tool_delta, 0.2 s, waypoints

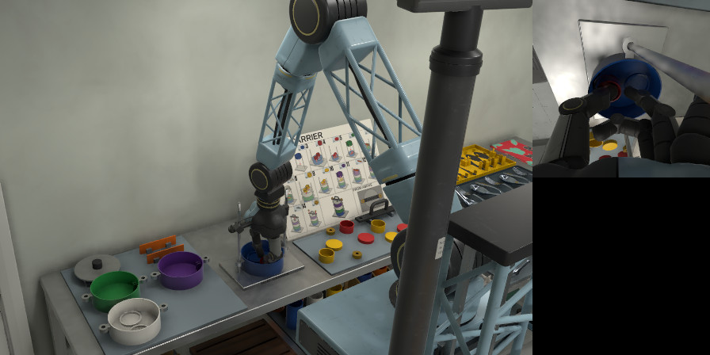R 16 923 1366, -4 99 16, -54 -16 83, 10, tips 0 -18 176, 30 123 158, 0 15 178, -30 -26 119. Base. Camera 972, 1 45 89, 100 -2 0

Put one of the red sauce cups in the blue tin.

R500499501499500500498t500502500i500500500m500501500r500500500 B500500500
